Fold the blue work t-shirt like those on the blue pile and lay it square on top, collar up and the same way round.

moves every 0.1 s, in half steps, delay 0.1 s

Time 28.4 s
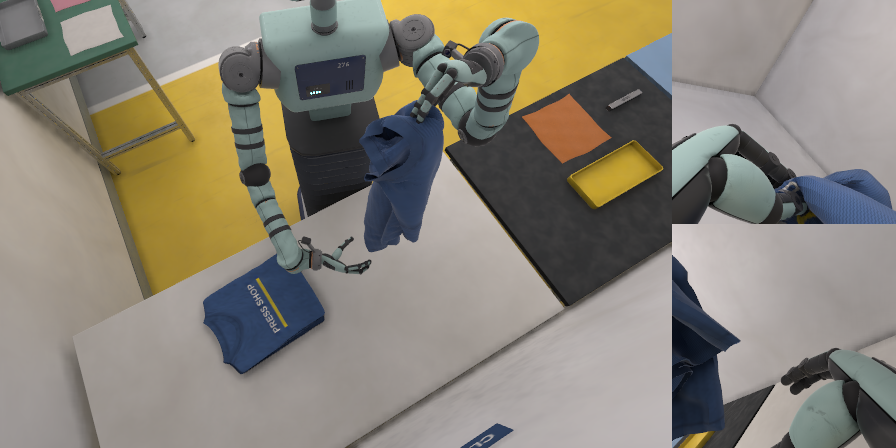C569 R515756327581507558558500419075t513495604i518583605m503584605e434742386 L533613339437550441536587535000t512471605i518459605m504458606e585681384

hold
hold
hold
hold
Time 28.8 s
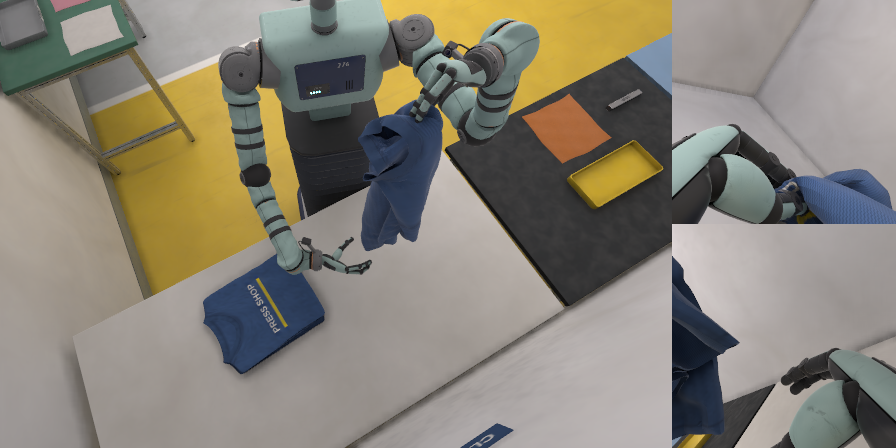C569 R515756327581507558558500419075t513495604i518583605m503584605e435742385 L533613339436550441536587534000t512471605i518459605m504458606e585682384

hold
hold
hold
hold
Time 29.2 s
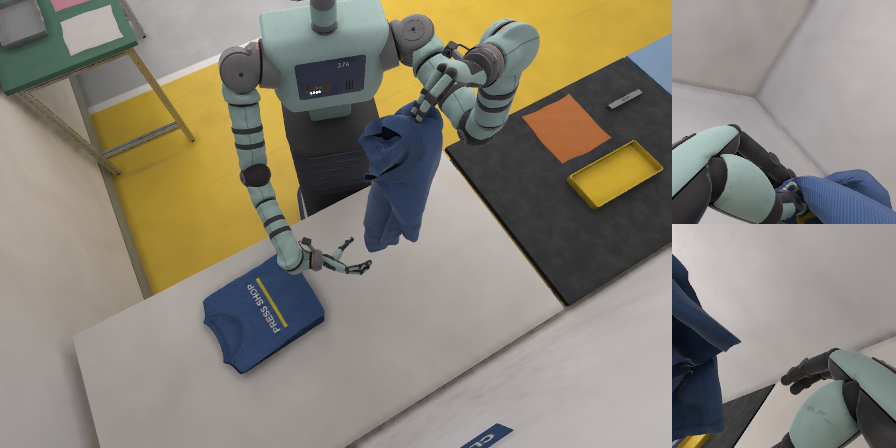C569 R515756327581507558558500419075t513495604i518583605m503584605e435742385 L533613339436550441536587534000t512471605i518459605m504458606e585682384

hold
hold
hold
hold
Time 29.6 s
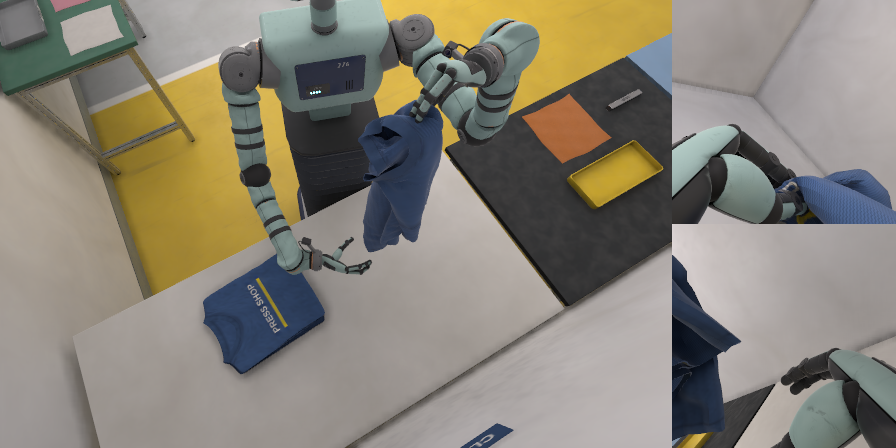C569 R515756327581507558558500419075t513495604i518583605m503584605e435742385 L533613339436550441536587534000t512471605i518459605m504458606e585682384

hold
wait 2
R511494509500498500500
R524490517500496500500
R539486525501494497500
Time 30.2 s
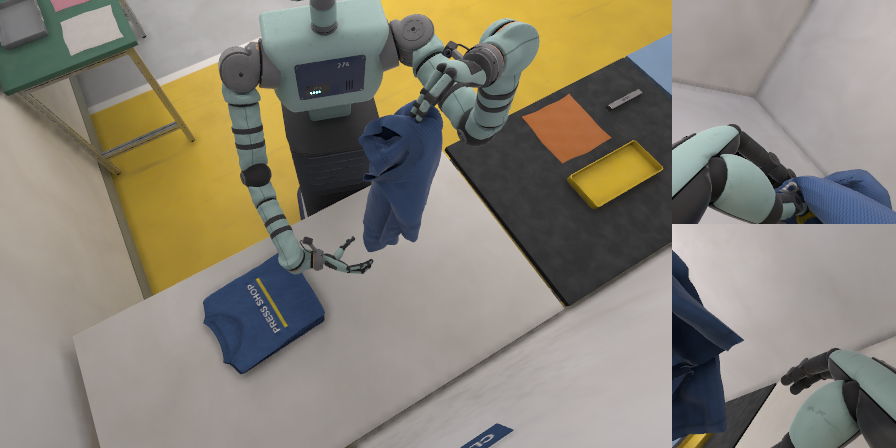C569 R517756328581507559559500419075t513495604i518583605m503584605e435742385 L533613339436550441536587534000t512471605i518459605m504458606e585682384

R550484532501492497500
R555484535500490500500
R557482534500490500500 L499496504
R555482535500492500500
